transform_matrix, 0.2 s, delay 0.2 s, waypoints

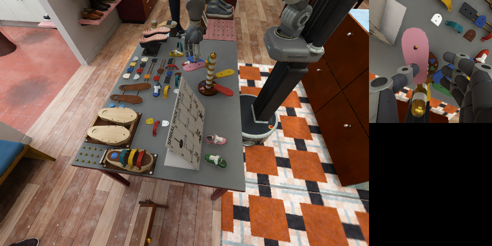R 639 205 292, 0 0 -100, 38 -92 0, 44, tips 0 -35 176, 30 33 178, 0 33 178, -30 33 178. Base. Camera 616 1067 858, 6 -54 -84, -100 -8 -1
matrix: 0.923 0.385 0.002 0.639 0.385 -0.923 0.000 0.205 0.002 0.001 -1.000 0.292; gripper: 0.044; thumb: 0.000 -0.035 0.176; index: 0.030 0.033 0.178; middle: 0.000 0.033 0.178; ring: -0.030 0.033 0.178
base: 0.000 0.000 0.000

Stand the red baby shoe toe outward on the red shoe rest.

matrix: 0.986 0.167 -0.002 0.658 0.167 -0.986 0.003 0.103 -0.002 -0.003 -1.000 0.275; gripper: 0.059; thumb: 0.000 -0.042 0.176; index: 0.030 0.040 0.178; middle: 0.000 0.040 0.178; ring: -0.030 0.040 0.178
